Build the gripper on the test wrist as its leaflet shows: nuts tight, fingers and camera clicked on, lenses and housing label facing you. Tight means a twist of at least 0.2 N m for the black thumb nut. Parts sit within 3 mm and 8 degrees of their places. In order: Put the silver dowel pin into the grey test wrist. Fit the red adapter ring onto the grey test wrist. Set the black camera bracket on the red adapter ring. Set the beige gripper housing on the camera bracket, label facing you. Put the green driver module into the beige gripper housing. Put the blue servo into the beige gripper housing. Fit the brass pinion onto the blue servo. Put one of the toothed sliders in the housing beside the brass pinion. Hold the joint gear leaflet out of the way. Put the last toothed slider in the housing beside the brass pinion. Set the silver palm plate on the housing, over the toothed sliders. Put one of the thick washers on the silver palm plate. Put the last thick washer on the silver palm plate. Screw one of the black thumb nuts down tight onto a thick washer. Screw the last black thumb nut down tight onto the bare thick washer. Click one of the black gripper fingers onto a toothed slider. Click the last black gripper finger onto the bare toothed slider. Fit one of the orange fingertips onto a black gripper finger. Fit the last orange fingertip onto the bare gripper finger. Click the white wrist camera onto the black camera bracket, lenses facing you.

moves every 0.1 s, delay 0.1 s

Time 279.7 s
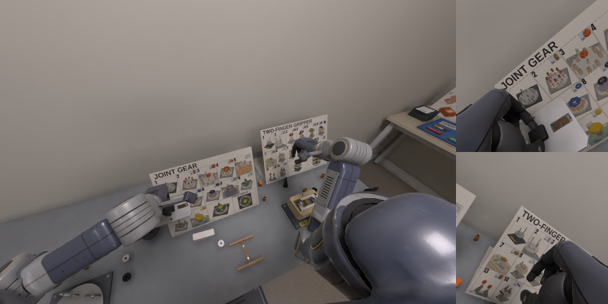C546 R570617356497599517483483597005t515533624i516562625m506544574r490540566l478539560e563630277 L453621305500600500535501406009t515471624i515439626m507455563r490458556l478458551e392601255 E480546

L550503515e541499544
L549504516t502485495r500499500e542497537
L549504516e542495532
L549503517e542494528
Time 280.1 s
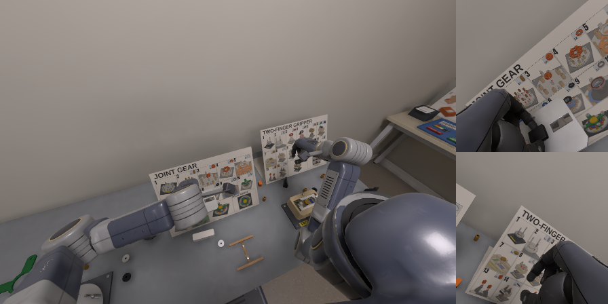C546 R570617356497599517483483597005t515533624i516562625m506544574r490540566l478539560e563630276 L475623312499600500535500406009t515471624i515439626m507455563r490457556l478458551e411601274 E480546

L548503517e542493523
L546503516e540492519
L542503514e537492515
L532502510e528494509
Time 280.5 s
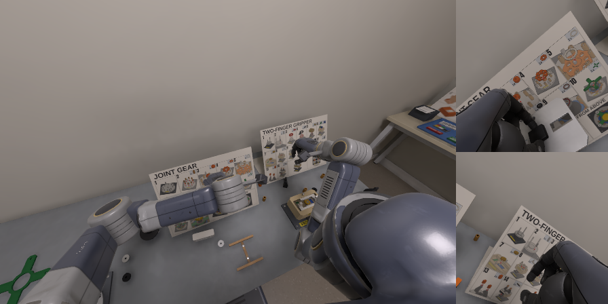C546 R570617356497599517483483597005t515533624i516562625m506544574r490540566l478539560e562630276 L496625320499600500535500406009t515471624i515439626m507455563r490457556l478458551e430597285 E480546

L520500507e518495505
L509499503
L502499499
hold
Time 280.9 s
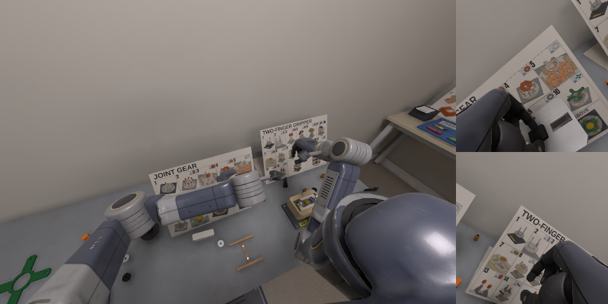C546 R570617355497599517483483597005t515533624i516562625m506544574r490540566l478539560e562630276 L504626323500600500535500406009t515471624i515439626m507455563r490457556l478458551e439595288 E480546

hold
hold
hold
L498499499
L497499498
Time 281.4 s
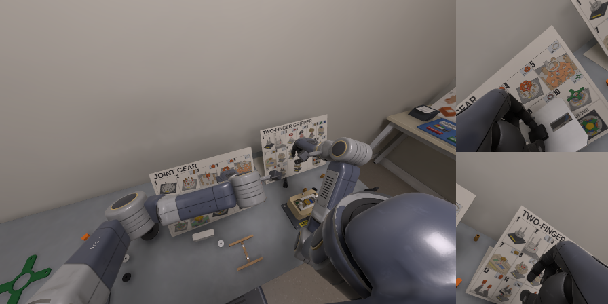C546 R570617356497599517483483597005t515533624i516562625m506544574r490540566l478539560e562630276 L504626323500600500534500406009t515471624i515439626m507455563r490457556l478458551e439596288 E480546

hold
hold
hold
hold
B497495500
